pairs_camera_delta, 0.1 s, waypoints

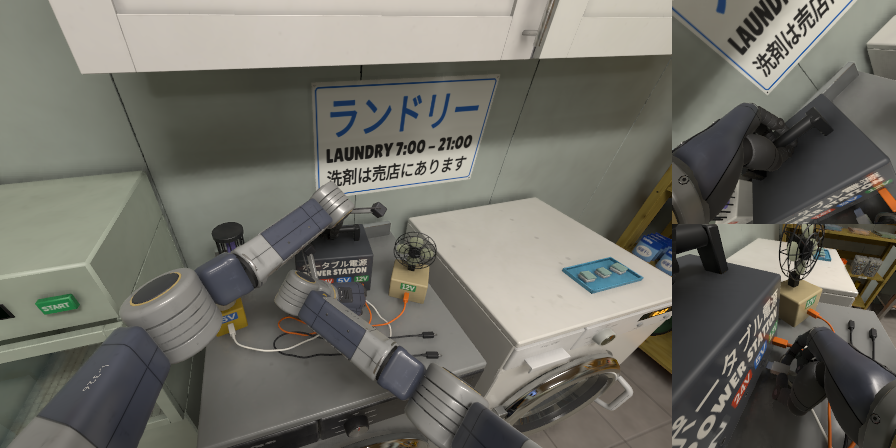R 26 194 760, -5 42 91, 99 -8 10, 4, tips 18 33 107, 18 59 109, 6 45 63, -10 43 55, -22 42 51. L -11 30 770, -5 70 71, 6 71 -70, 0, tips 18 -45 123, 27 -50 124, 5 -43 122, -12 -47 121, -27 -56 109. Base. Camera 1462, 0 -82 -57

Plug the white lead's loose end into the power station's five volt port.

R: position x=+0 y=-3 z=+4 rotation rx=-0.1 ry=-0.1 rz=-0.3 grip=-4 thumb thumb_x=+1 thumb_y=+9 thumb_z=-5 index index_x=+2 index_y=-10 index_z=-6 middle middle_x=+0 middle_y=+0 middle_z=+1 ring ring_x=+0 ring_y=+0 ring_z=+0 little little_x=+0 little_y=+0 little_z=+0 | L: position x=+2 y=+0 z=+0 rotation rx=-0.3 ry=+0.3 rz=-0.1 thumb thumb_x=+1 thumb_y=-27 thumb_z=-14 index index_x=-8 index_y=+13 index_z=-7 middle middle_x=+0 middle_y=+2 middle_z=-2 ring ring_x=+0 ring_y=+1 ring_z=+0 little little_x=+0 little_y=+5 little_z=-1 | base forward=+0 left=+1 turn_left=+0.0
